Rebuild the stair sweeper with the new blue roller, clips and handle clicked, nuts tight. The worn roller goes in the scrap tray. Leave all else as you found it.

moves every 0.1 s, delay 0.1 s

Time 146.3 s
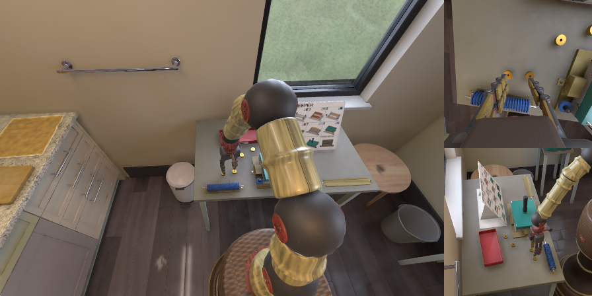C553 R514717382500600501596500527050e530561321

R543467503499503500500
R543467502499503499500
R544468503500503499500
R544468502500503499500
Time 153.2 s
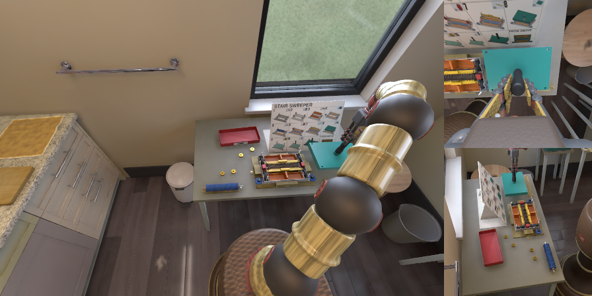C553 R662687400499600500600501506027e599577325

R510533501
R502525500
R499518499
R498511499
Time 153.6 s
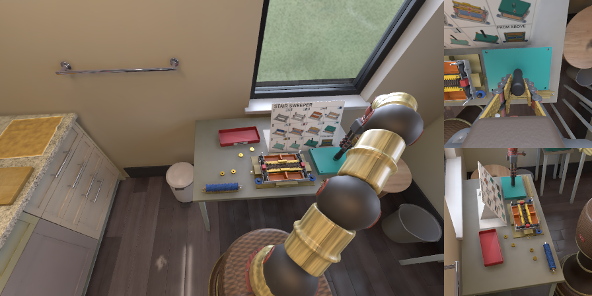C553 R665699401499600500600501506027e602585328

R499507499
hold
hold
hold
R499500498
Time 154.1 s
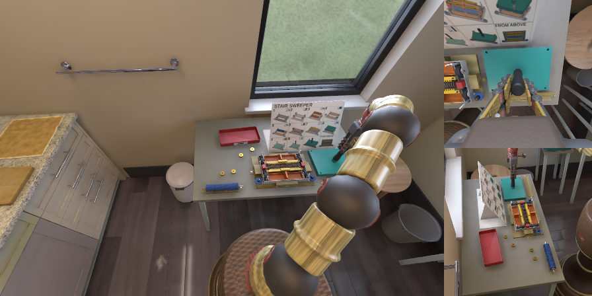C553 R665701401500600500600500506027e603586329

R499501498
R499497499
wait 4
R499497498
R499498498500500500511
hold
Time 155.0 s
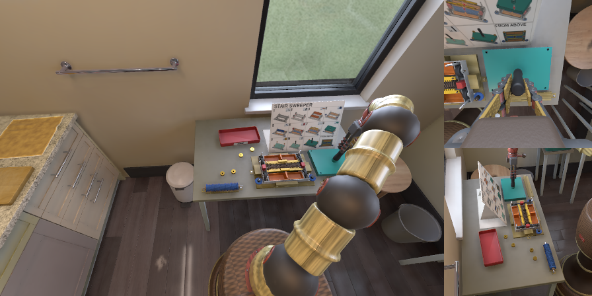C553 R665701401500600500600500506027e603586328

hold
hold
hold
hold
hold
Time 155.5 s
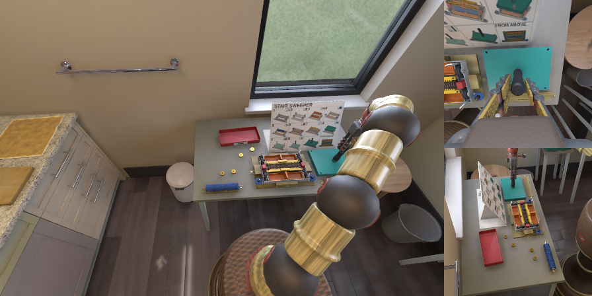C553 R665701401500600500600500506038e603586329

hold
R499490498
R499482498
R499476499
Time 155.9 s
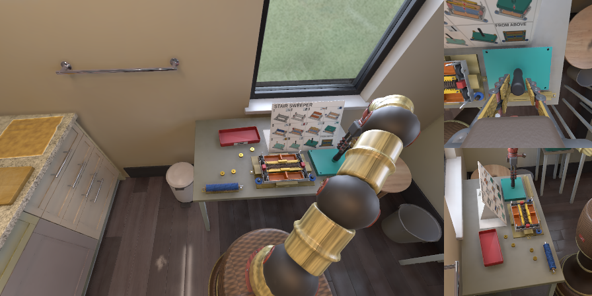C553 R665699401500600500600500506038e602584328

R498475499500501500484
R497473498500505500500
R493473497500510500500
R479478494500515500500
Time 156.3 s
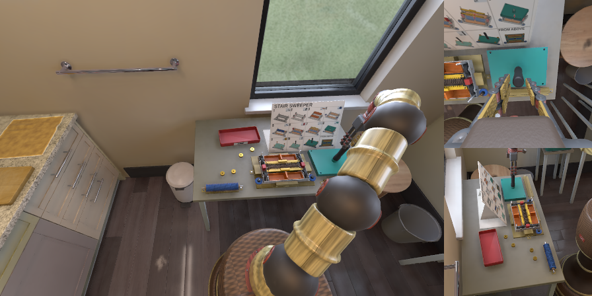C553 R664689401500600500600500501036e600579326

R463487490500519500500
R454499487500520500500
R453507487500519500500
R455513488500519501500
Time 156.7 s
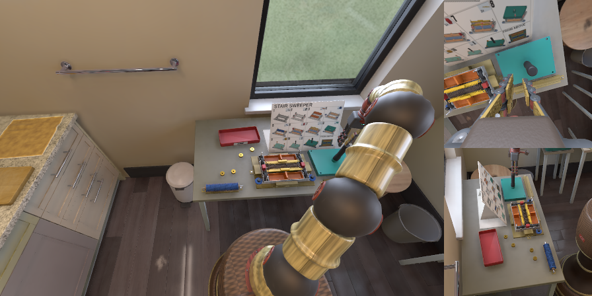C553 R649686397500600500596500473022e590568322

R456515488500520501500
R455515488500520501500
R454514488500519501500
R454513487500519501500
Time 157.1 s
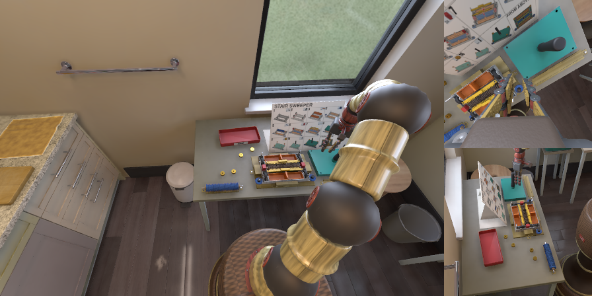C553 R630693392500600500584500446022e581563319

R454514487500519501500
R455514488500520500500
R455515488500520500500
R455515488500519501500
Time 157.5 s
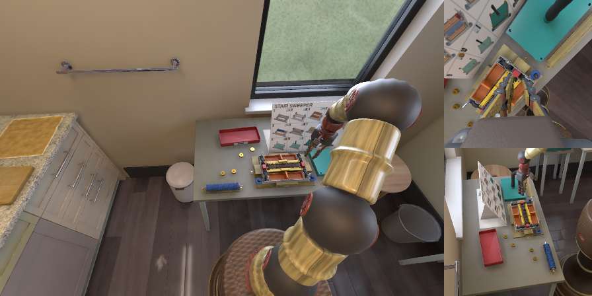C553 R611700388501600500565500424022e573560318

R455514487500519501500
R457513488500520501500
R460514489500520501500
R468514491500519501500
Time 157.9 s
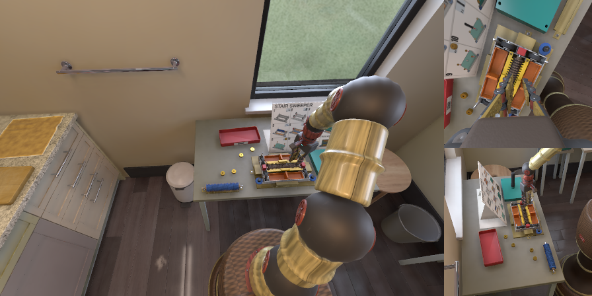C553 R592707383501600500540500408022e565559318

R476514493500519501500
R486511496501520501500
R493508497500518500500
R497503498500511500500
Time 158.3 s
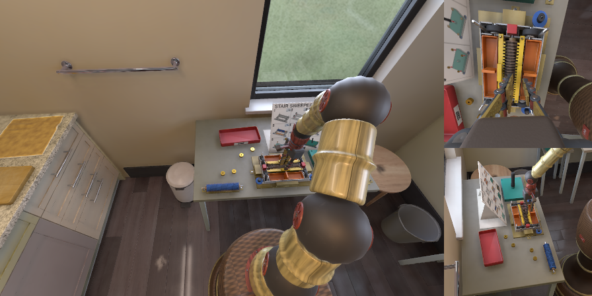C553 R584713381500600500512500401022e563561320

R499500499
hold
hold
hold
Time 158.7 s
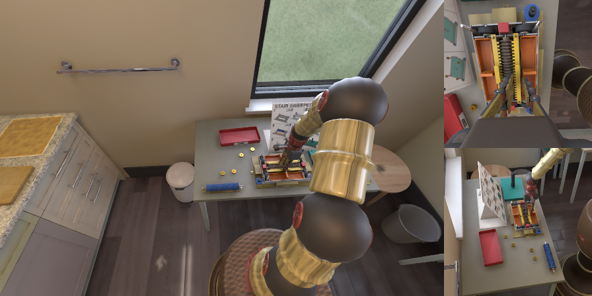C553 R583714381500600500506500400022e563561320

hold
hold
R499505499
R499511499500499500485
R499512498
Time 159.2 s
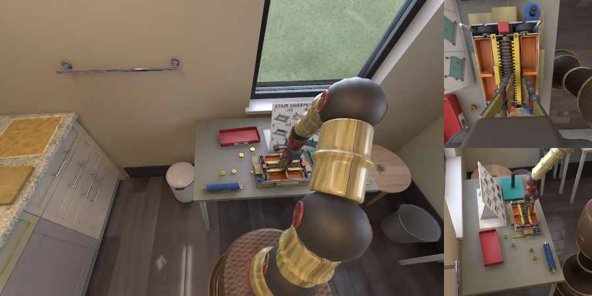C553 R583717381500600500507500400022e564563322

R500507499
R500503499
hold
hold
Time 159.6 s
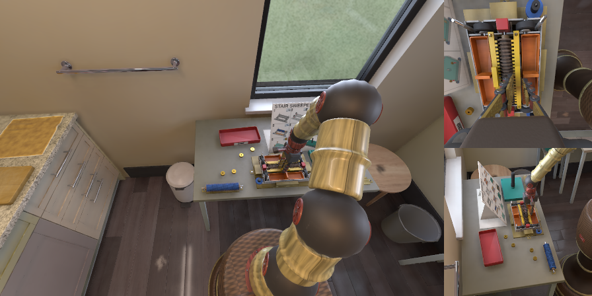C553 R583719381500600500507500400015e564564323

hold
hold
hold
R499490499
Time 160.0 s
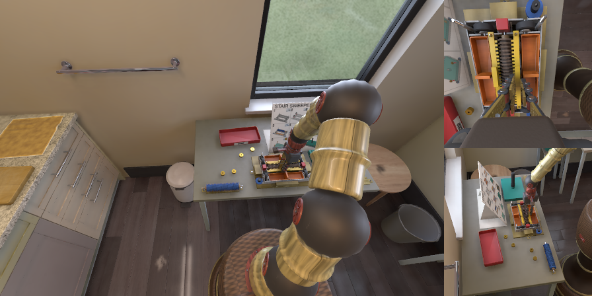C553 R583719381500600500507500400011e564564323

R498480499
R492470500
R483466501
R468473505
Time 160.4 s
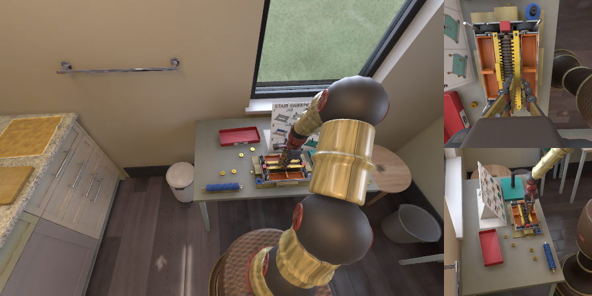C553 R580708381500600501507501400011e560558317

R455484507
R449495509
R448500510
R448504510
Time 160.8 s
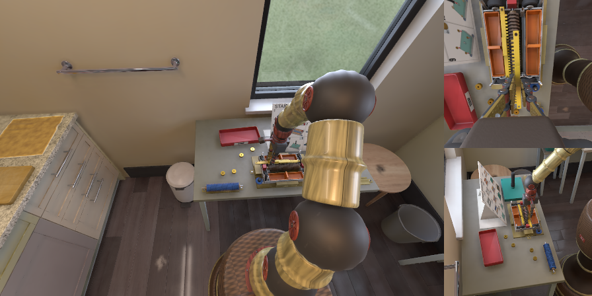C553 R560705385501600500507500400011e550556317

R448505510
R449506512
R450505514
R450506516
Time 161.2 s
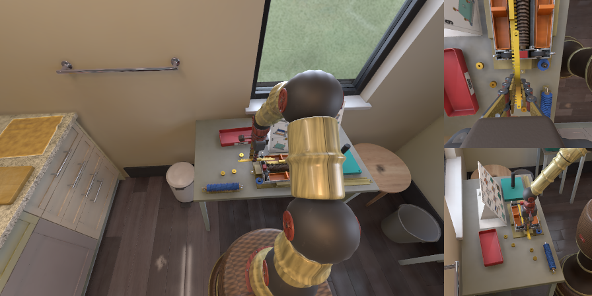C553 R538708391501600500507499400011e540559322

R451505518
R452506519
R452506520
R453508521
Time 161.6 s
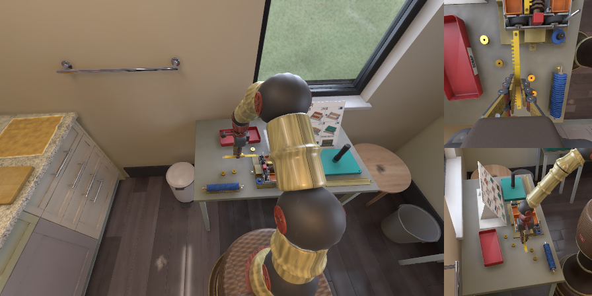C553 R517711399501600500507499400011e530565328

R455511521
R458519519
R463526518
R474530513
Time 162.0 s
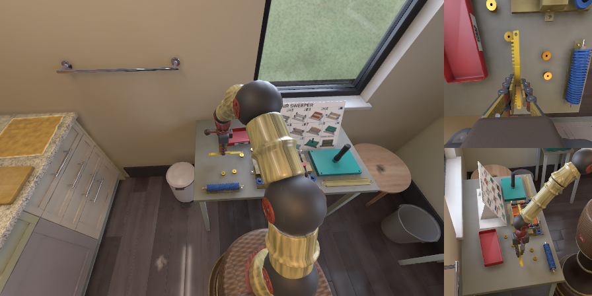C553 R499719407501600499507499400011e519575336

R485530507
R494525502
R500518501
R502512500
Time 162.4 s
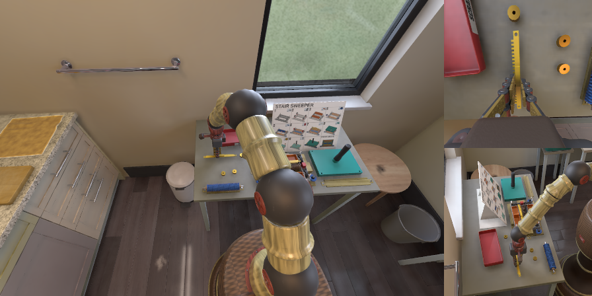C553 R494730409501600500507500400011e516583341

R502508500
R501503500
hold
hold
R501500499500500500510
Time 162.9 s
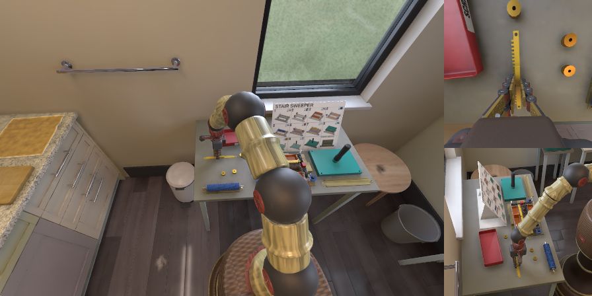C553 R494733410500600500507500400011e516585342

hold
hold
hold
hold
hold
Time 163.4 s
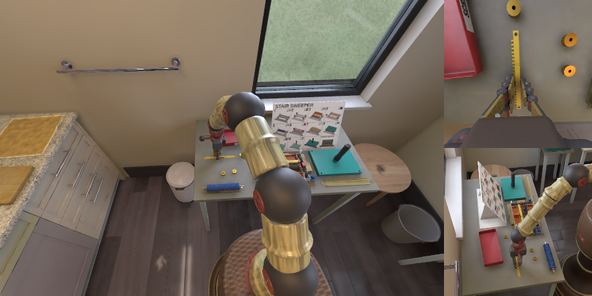C553 R494733410500600500507500400021e516585342

hold
hold
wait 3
R502498499
R503498499
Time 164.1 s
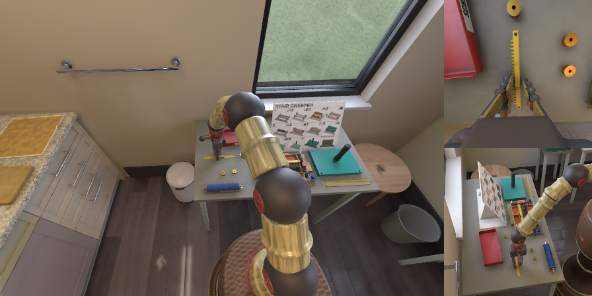C553 R494733409500600500507500400021e516585342

hold
hold
hold
R501490500500499500500
R503480499500497500500
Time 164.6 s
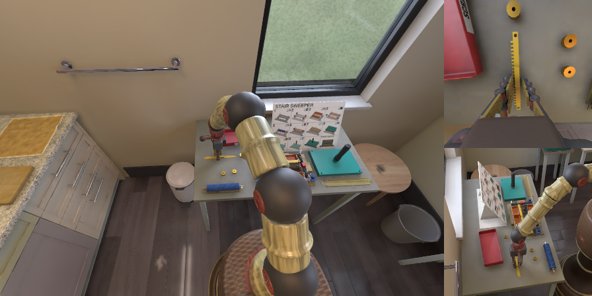C553 R495733409501600500507500400021e516584341

R510470495500490501500
R520467489500483501500
R533471483500481500500
R542479479500481500500
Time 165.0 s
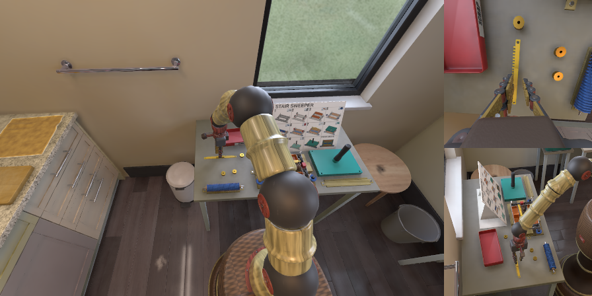C553 R500721407500600501525501403021e522573335

R546487478499480500500
R548491478499480499500
R549493479500481499500
R549493480500481499500
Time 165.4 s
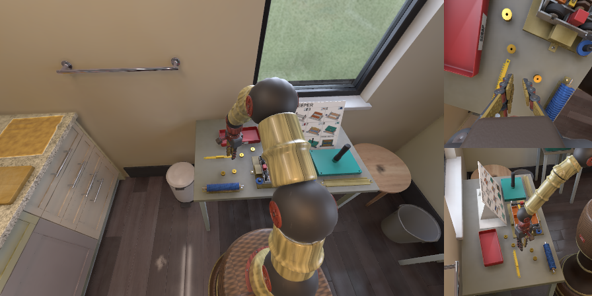C553 R520716398499600501552501414021e533565328

R550492482499480499500
R551492486499480499500
R552493490499480499500
R552492494500480499500
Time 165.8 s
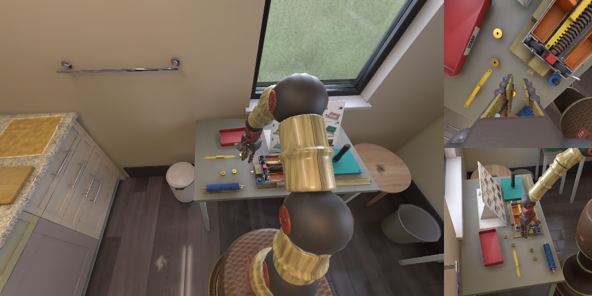C553 R541713391499600501574501433021e544561324

R553492497500481499500
R553492500500481499500
R552492504499480499500
R551492506499480499500
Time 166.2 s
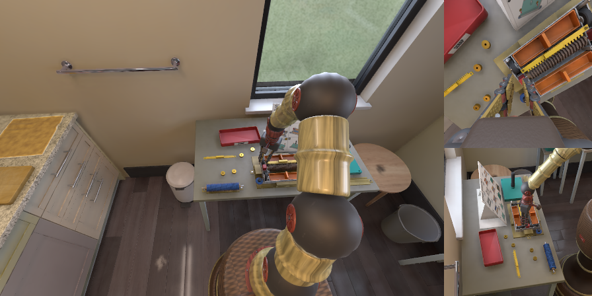C553 R563710391499600500591501458021e555561323

R550494507500480499500
R548497505500481499500
R540502505501481499500
R529508503501480499500
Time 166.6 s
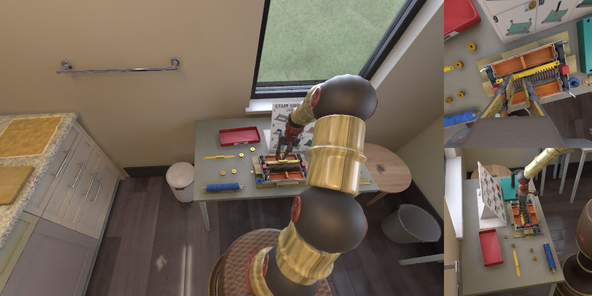C553 R584709394499600500599501486021e564564325

R515510501500480499500
R505509500500478498500
R501504500500468499500
R499500499500457499500
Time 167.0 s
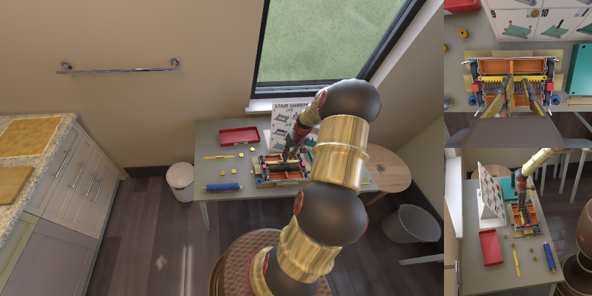C553 R590714394499600499598501520021e567567327

R500498499501452500500
R499498498501451500500
R500498499500450500500
R499498499500450499500
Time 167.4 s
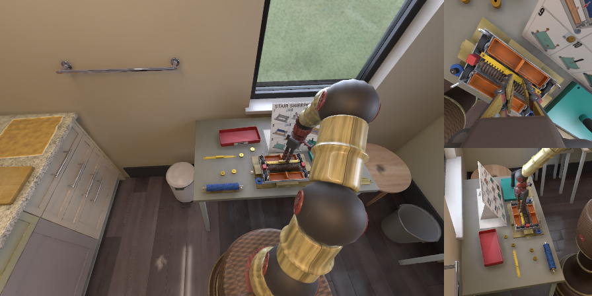C553 R591714394499600500561500579021e567567327

R499499499500450500500
R499498499500454500500
R500498499500471500500
hold
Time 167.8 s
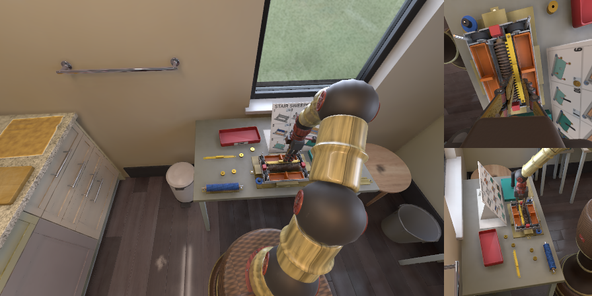C553 R591714394500600499497501600021e567567327

hold
hold
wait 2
R498498498
hold
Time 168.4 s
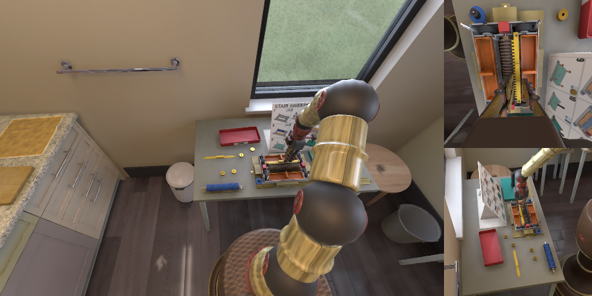C553 R590714394500600499494501600021e567567327

hold
R499498499
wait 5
R499505499
R499512499500500500485
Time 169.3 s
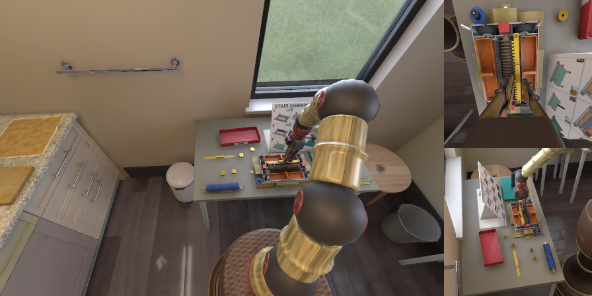C553 R590714394500600499494501600021e567567328

R499513499
R499508500
R499503498
hold
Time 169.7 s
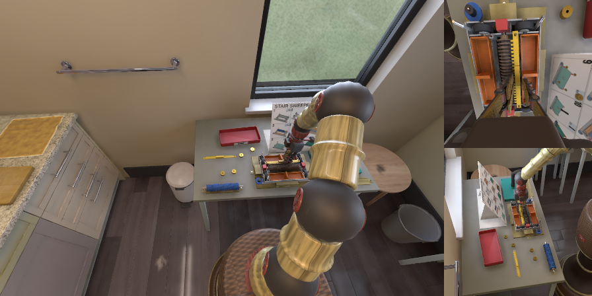C553 R590719394500600499494501600016e567570329

hold
hold
hold
hold
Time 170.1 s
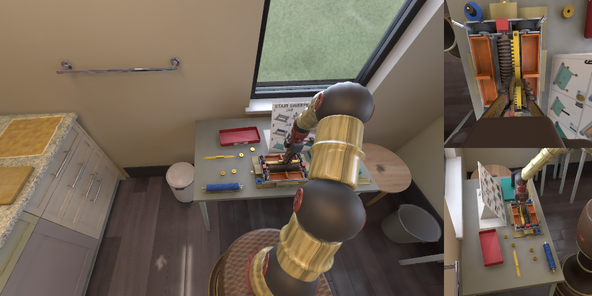C553 R590719394500600499494501600011e568570330

R499489499
R498479499
R492468498501500500500
R482465496
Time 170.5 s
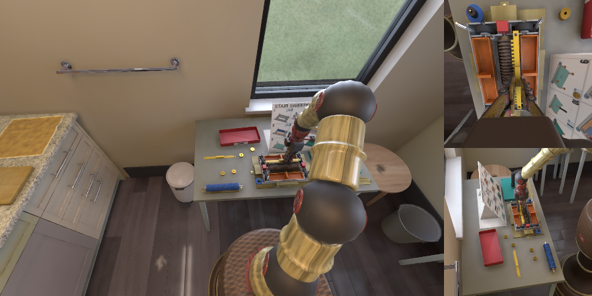C553 R589714394500600499494501600011e566565326

R466471495
R453484493
R446496493
R445503495
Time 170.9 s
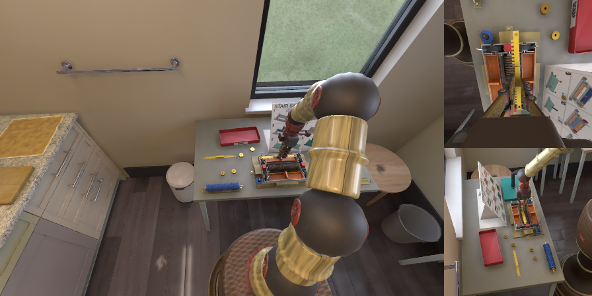C553 R574704393501600500494500600011e556559321

R446505497
R446505499
R446505502
R446506504
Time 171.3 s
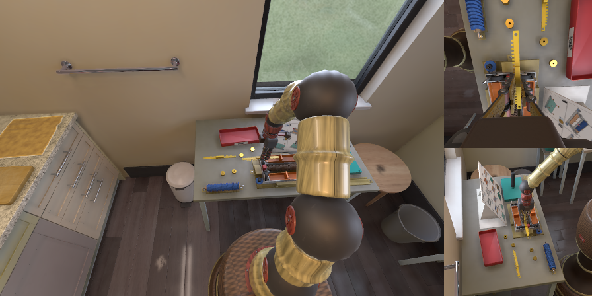C553 R551707392501600500494500600011e545559322

R447508508
R449511510
R455522509
R463532507
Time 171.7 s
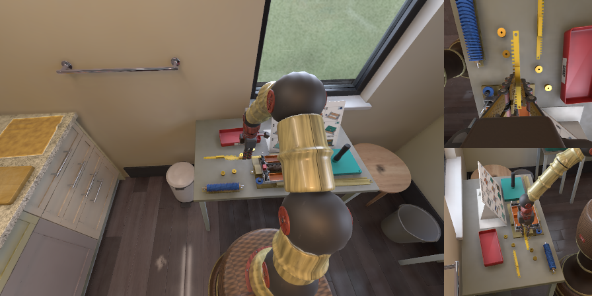C553 R529711396501600500494500600011e534564328

R476538505
R488536503
R496529501
R500520500
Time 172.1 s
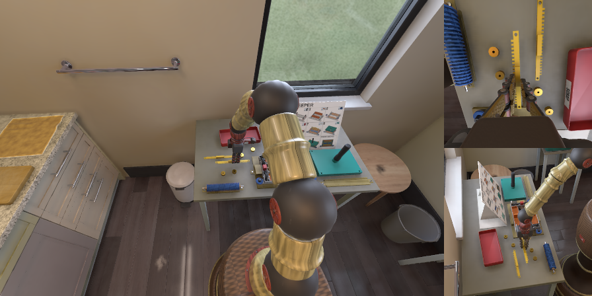C553 R519727397500600499494501600011e530574335

R501513499
R501508499
R501504500
hold
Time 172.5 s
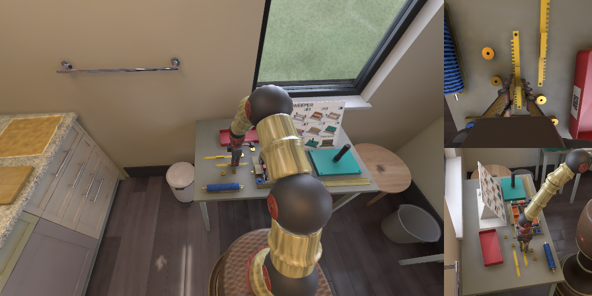C553 R519733397500600500494500600011e529577337

hold
R501500499500500500510
hold
hold
hold
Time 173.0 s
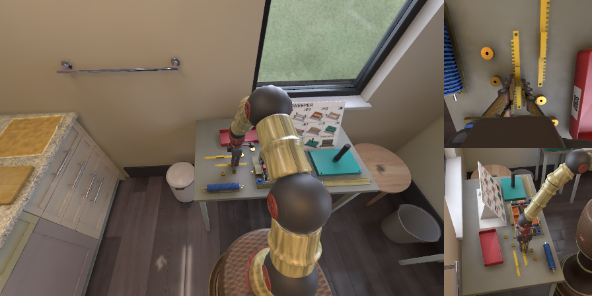C553 R519733398500600500494500600013e529578338

hold
hold
R500498499
hold
hold
